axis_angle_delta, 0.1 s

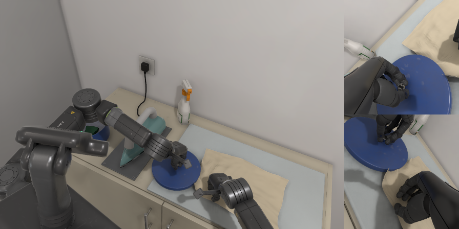R 476 -201 14, 0 0 -100, 77 64 0, 11, tips 15 36 122, 21 61 124, 4 63 124, -12 60 122, -28 63 109. L 497 -30 32, 0 0 -100, -100 0 0, 9, tips 15 -35 124, 22 -56 125, 4 -63 125, -13 -53 122, -27 -56 109. Camera -12 -327 836, 62 41 -68, 58 -81 4

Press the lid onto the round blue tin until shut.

right position: 0.0 -0.1 -0.1; rotation: -0.61 0.75 -0.28 0.2; gripper: 0.0; thumb: 0.0 0.2 -0.1; index: 0.0 -0.2 0.0; middle: 0.0 -0.1 0.0; ring: 0.0 -0.1 0.0; little: 0.0 -0.1 0.0
left position: 0.0 0.0 -0.1; rotation: 0.79 0.58 -0.22 0.2; gripper: 0.0; thumb: 0.2 -2.0 -0.7; index: -0.1 1.2 -0.5; middle: 0.0 0.6 -0.2; ring: 0.0 0.0 0.0; little: 0.0 0.0 0.0
